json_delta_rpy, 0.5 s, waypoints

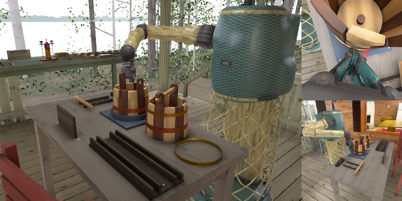R 549 -384 869, 13 21 -97, 85 -53 0, 0. Base. Camera 1326 687 1271, -63 -71 -32, -75 66 1

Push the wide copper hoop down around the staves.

{"arm": {"position": {"x": -3.9, "y": -4.9, "z": 8.4}}}
